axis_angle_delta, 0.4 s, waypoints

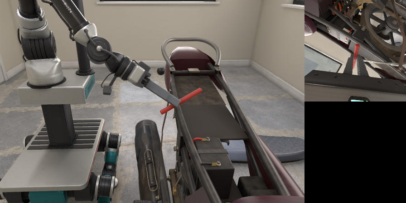R 323 511 827, 6 82 -57, -93 -16 -32, 14. Camera 988 416 1145, -90 3 -43, 4 100 0

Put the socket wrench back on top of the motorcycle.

position: -3.7 8.4 0.8; rotation: -0.74 0.54 -0.40 25.9; gripper: 0.0
